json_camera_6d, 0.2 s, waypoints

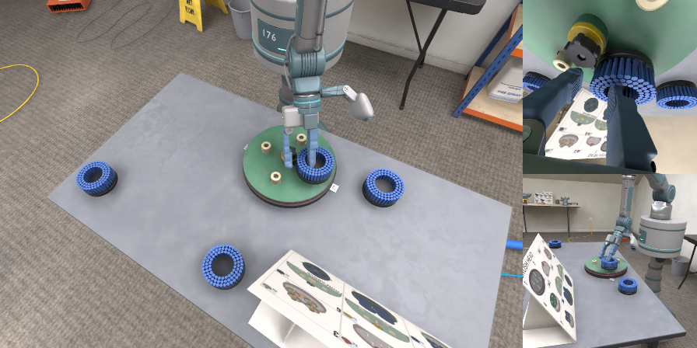R 124 -31 718, 9 91 41, 99 -10 0, 43. Base. Camera 694, -5 -51 -86
{"arm": {"position": [0.124, -0.031, 0.718], "rotation": [-0.042, -0.405, 0.913, 0.995, -0.104, 0.000], "gripper": 0.043}, "base": [0.000, 0.000, 0.000]}

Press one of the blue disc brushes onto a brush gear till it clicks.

{"arm": {"position": [0.124, -0.031, 0.718], "rotation": [-0.042, -0.404, 0.914, 0.995, -0.104, 0.000], "gripper": 0.043}, "base": [0.000, 0.000, 0.000]}
